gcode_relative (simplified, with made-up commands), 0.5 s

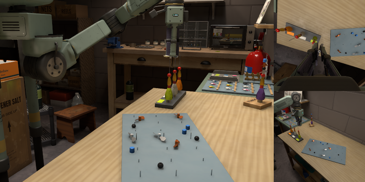R 672 36 211, 0 -1 -100, 4 -100 1, 7. Base. Camera 597 -918 310, -5 97 -25, 100 5 0

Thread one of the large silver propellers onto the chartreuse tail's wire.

G91 G1 X-1.1 Y20.4 Z-1.0 A0.2 B0.0 C-1.2 S0.0
